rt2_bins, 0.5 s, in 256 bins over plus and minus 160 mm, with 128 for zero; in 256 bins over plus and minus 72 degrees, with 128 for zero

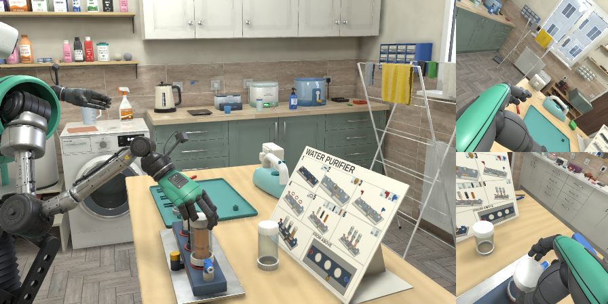R 157 -702 163, 33 -6 -94, -15 -99 1, 64, tips 15 7 124, 24 85 126, 6 86 125, -10 40 62, -22 39 55. L 494 95 366, 1 -96 -27, -100 -4 8, 96, tips 15 12 123, 21 -106 124, 4 -106 125, -13 -107 122, -28 -104 102. Base. Camera -580 -1316 570, 79 56 -24, 58 -82 -2

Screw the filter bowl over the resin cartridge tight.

0 129 128 129 132 156 130 87 128 129 128 128 128 128 128 128 128 128 128 129 128 128 130 128 128 128 128 128 128 0 128 128 128 128 128 128 128 128 128 128 128 128 128 128 128 128 128 128
